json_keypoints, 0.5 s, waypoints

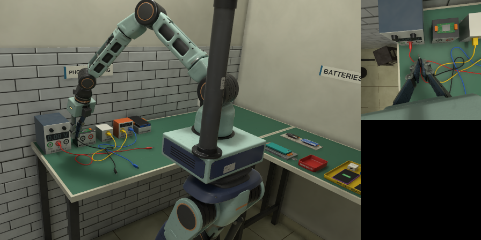R 578 277 118, 34 7 -94, 21 -98 0, 10. Base. Camera -620 714 657, 71 -61 -34, -63 -77 8
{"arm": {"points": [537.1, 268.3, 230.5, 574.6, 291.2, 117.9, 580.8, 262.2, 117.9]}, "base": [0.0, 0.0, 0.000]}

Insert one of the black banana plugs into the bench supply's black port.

{"arm": {"points": [568.0, 288.3, 234.9, 609.9, 300.9, 122.5, 610.0, 275.1, 122.6]}}
